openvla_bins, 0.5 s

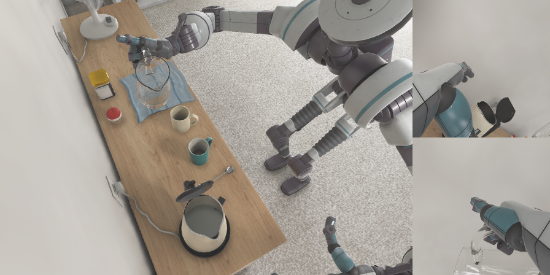R -205 -212 829, -7 75 -66, -100 -7 2, 0, tips 86 117 98, 31 56 80, 7 55 69. L 223 256 660, -63 -57 54, 77 -55 32, 119, tips 21 44 130, 30 -160 131, 6 -160 132. Camera 1011, 0 -51 -86

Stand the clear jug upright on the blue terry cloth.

111 65 177 93 151 138 0 128 128 128 128 128 128 128 128 128 128 128 128 128 128 128 255 128 128 128 128 128 128 128 128 128
